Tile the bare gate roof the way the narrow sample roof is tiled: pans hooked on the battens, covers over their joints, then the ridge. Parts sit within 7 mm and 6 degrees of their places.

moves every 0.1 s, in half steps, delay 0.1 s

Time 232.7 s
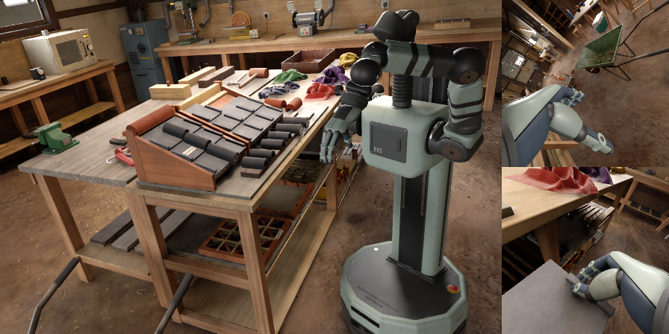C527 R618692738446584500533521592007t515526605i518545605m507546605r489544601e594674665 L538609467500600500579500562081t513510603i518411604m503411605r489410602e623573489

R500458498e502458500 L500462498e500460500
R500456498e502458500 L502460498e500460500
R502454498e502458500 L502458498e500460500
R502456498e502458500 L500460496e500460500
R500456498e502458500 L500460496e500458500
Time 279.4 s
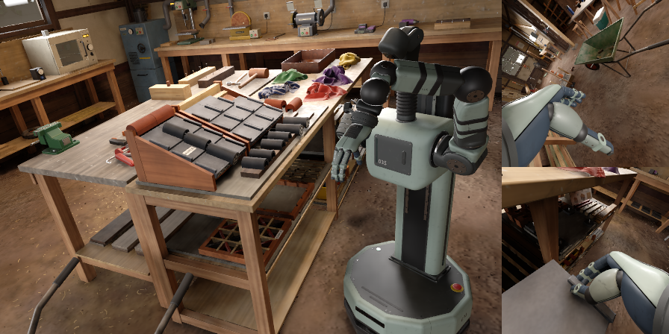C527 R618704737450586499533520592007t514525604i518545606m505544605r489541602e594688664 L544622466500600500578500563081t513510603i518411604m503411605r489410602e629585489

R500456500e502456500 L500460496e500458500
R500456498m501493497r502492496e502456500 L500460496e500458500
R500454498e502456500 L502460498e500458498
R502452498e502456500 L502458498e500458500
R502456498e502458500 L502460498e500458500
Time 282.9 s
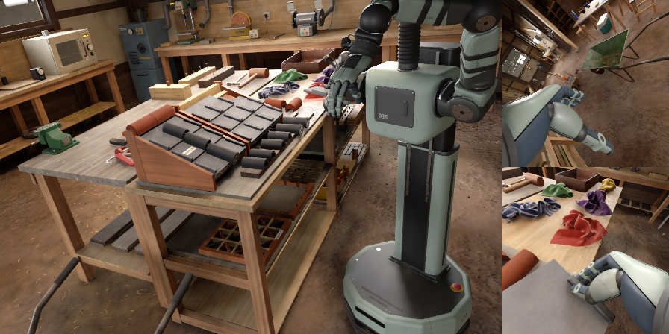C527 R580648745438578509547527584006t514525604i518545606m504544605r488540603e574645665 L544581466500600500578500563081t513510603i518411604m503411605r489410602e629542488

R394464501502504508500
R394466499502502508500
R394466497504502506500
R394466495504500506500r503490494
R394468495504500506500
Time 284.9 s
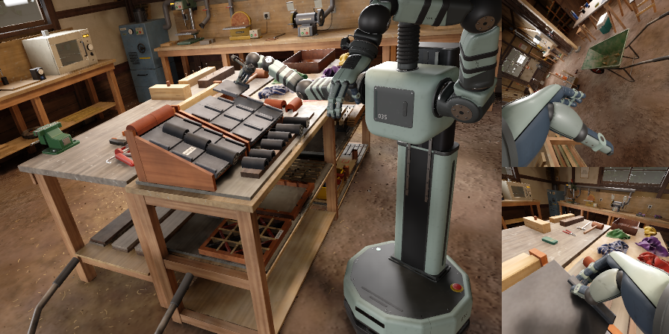C527 R466623733437575521528498596006t514525604i518545606m504543605r488539602e545625665 L543581465500600500578499563081t513510603i518411604m503411605r489410602e629542488

Rt502540477m500495498r504490494
R504494498
Rr504489493
Rr502490494
hold
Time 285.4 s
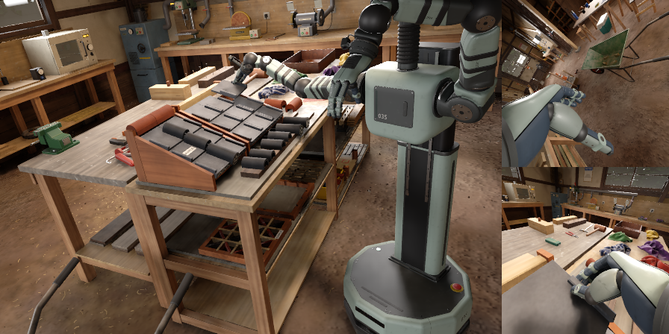C527 R464622733437575521527496596006t513525604i518544606m503544605r489540602e544623664 L544581466500600500578499563081t513510603i518411604m503411605r489410602e629542488

Rr503489493
R508494498r505488493
hold
Rr502490494
Rt503540477r503489494
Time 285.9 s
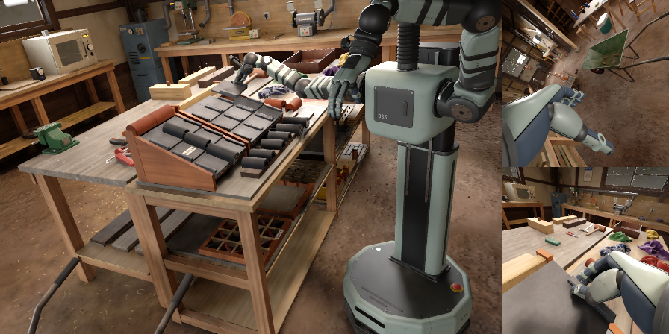C527 R465622733437575521527496596006t513525604i518544606m503544605r488540602e544623664 L544581466500600500578499563081t513510603i518411604m503411605r489410602e629542488

Rr504488493
R504494500
R506496508504498502500r502490494
R508498516508496504500
R499508518
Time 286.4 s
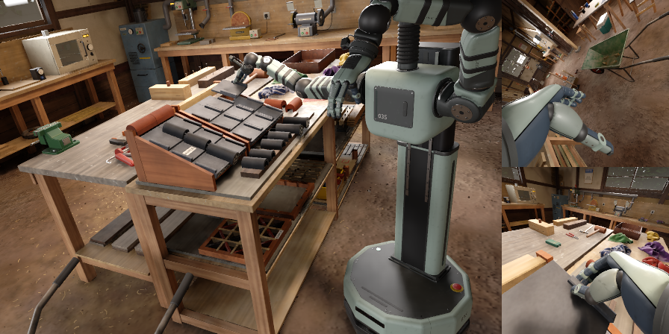C527 R465622734437574522526494596006t513525604i518544606m503544605r489541602e545623665 L544581465500600500578499563081t513510603i518411604m503411605r489410602e629542488

R490516516502498504500
R484522508
R486522500
R490516492498500502500
R494508490496500500500
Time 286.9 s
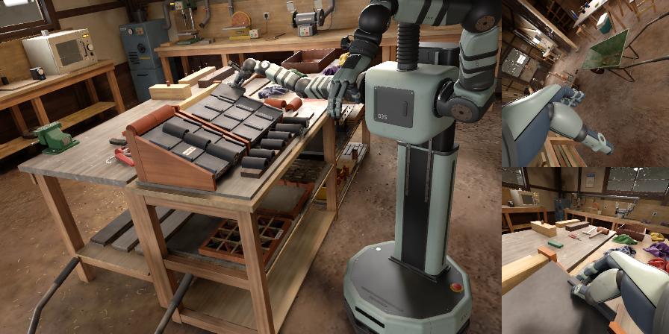C527 R461628737435573522525492597006t513525604i518544606m503544605r489541602e544623665 L543581466500600500578499563081t513510603i518411604m503411605r489410602e629542488

R498502492496502494500
R500498496498504488500
R500496496499506482500
R500496496499506480500
R498496498499506478500
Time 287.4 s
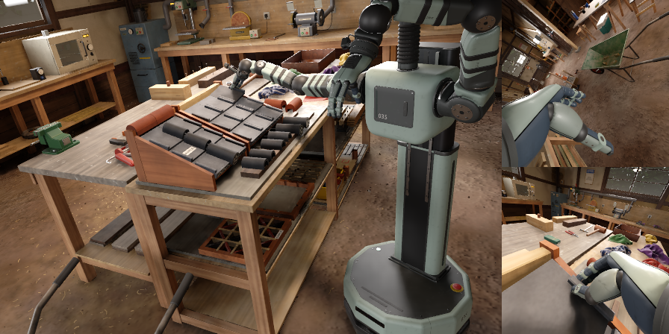C527 R460629736444579523527491596006t513526604i518545606m503545606r489542602e541619663 L544581466500600500578500563081t513510603i518411604m503411605r489410602e629542488

R498498498499508478500t504539478m500493496r503488493
R498496498501506480500
R498496500501506482500
R502500500500504488500
R504502498498498498500
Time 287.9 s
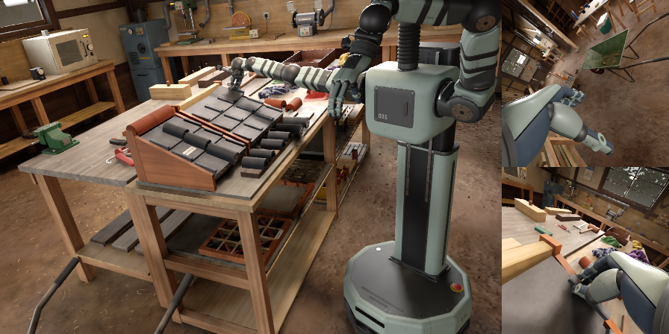C527 R459630736460588526531486594006t513527604i518545606m502545606r489542603e531605657 L544581466500600500578500563081t513510603i518411604m503411605r489410602e629542488

R506510500494494506500
R506510502494492510500i498474485
R508508500496492508500
R510504498498496504500
R510502496
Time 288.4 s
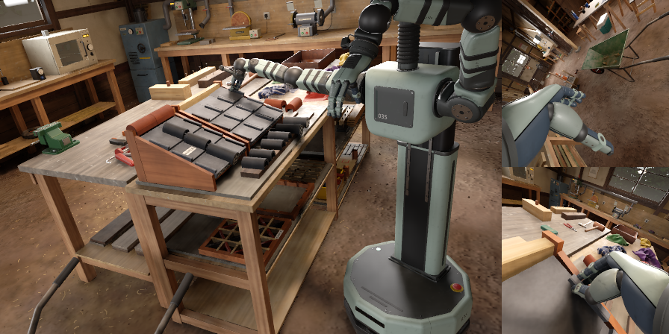C527 R459632736454586520526492596006t514527604i517546606m502544605r489541602e533608659 L544581466500600500578500563081t513510603i518411604m503411605r489410602e629542488

R510502496500500500500
R510500498
R508500498
hold
hold
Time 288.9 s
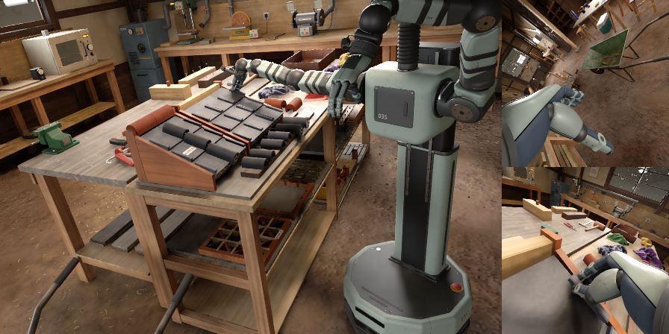C527 R460633736453586520525492596006t514527604i517546606m502544605r489540602e536612661 L544581465500600500578499563081t513510603i518411604m503411605r489410602e629542488

R504498500
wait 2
R504500500t500521492i499486494m501497499r502494497
Rt500501500i500499500m500500501r500499500
Rt500499500i500501500m500501500r500501500
hold
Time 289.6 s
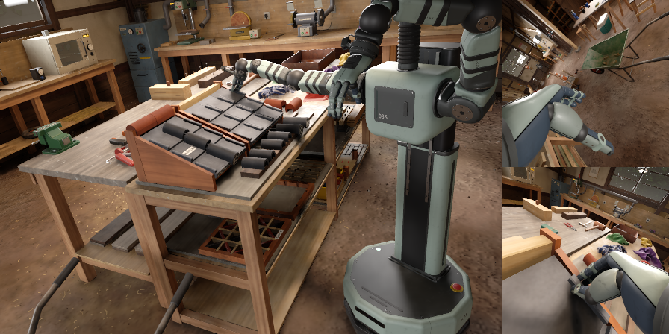C527 R460633736453586520525492596008t514525605i517547606m503544606r489541602e536612661 L544581465500600501578499563081t513510603i518411604m503411605r489410602e629542488

Rt500501499i500501499m500502499r500502500
Rt500501499m500503500r500502500
Rt500497499i500506499m499508500r500505500
Rt500495500i500512499m500513501r499515501
Rt499493500i500512499m500517500r500517500
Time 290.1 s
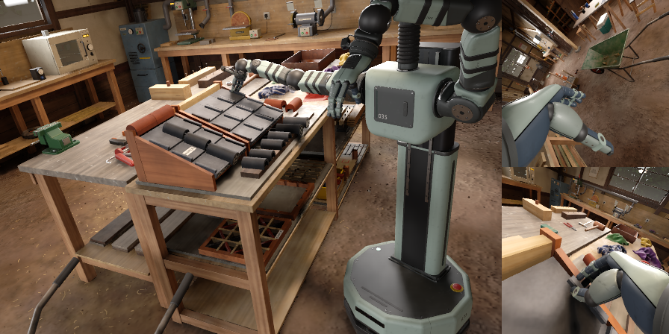C527 R460633736454586520526492596014t514522604i517550605m502547604r489544602e535612661 L544581465500600500578499563081t513510603i518411604m503411605r489410602e629542488

Rt499497501i501507500m501516501r500516500
Rt499501500i501501500m501511500r501512499
Rt500503500i500499501m501507501r501505500
Rt500503500m501499501r500498500
Rm500494501
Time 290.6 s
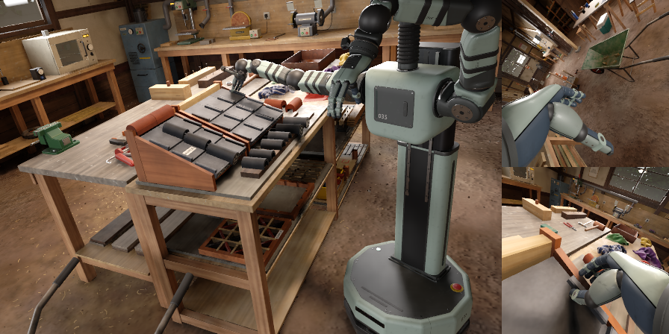C527 R460633736454586520526492596029t513520604i518558605m504565605r490563602e535612661 L544581466500600500578499563081t513510603i518411604m503411605r489410602e629542488

Ri500499500m500493500r500496500
hold
Rm500495500
hold
Rm499495499
R502500498500498500500m499494499
hold
